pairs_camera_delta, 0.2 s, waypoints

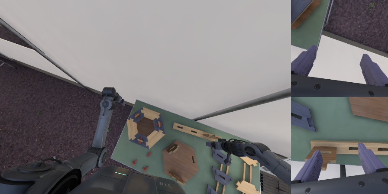R 512 359 731, 0 35 94, -100 -8 3, 76. L -230 46 813, 0 35 93, -98 -18 7, 94. Base. Camera 1788, 0 -36 -93

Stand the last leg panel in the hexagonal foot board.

R: position x=+50 y=-28 z=+11 rotation rx=+0.0 ry=+2.7 rz=+7.0 | L: position x=+0 y=+0 z=+0 | base forward=+0 left=+0 turn_left=+0.0
